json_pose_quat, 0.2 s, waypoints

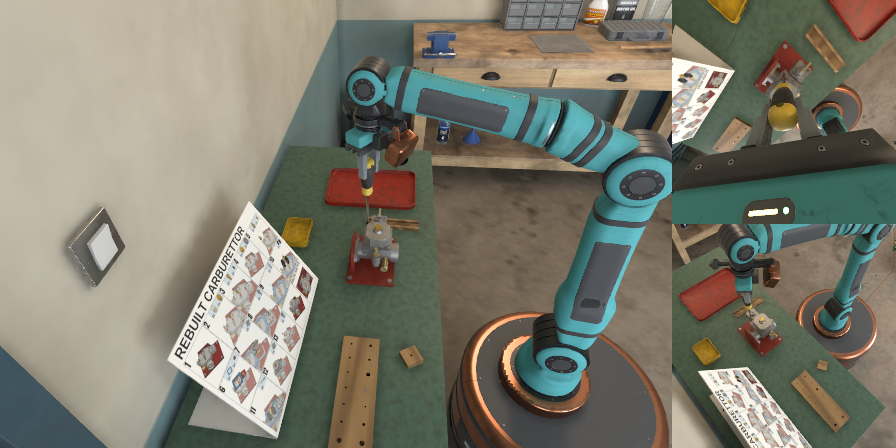R 632 50 291, 0 0 -100, -35 -94 0, 31. Camera 338 846 871, 33 -67 -66, -91 -41 -4
{"arm": {"position": [0.632, 0.050, 0.291], "rotation": [0.001, 0.984, -0.180, 0.001], "gripper": 0.031}}

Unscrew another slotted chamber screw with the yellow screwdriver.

{"arm": {"position": [0.632, 0.051, 0.291], "rotation": [0.001, 0.904, -0.428, 0.000], "gripper": 0.022}}
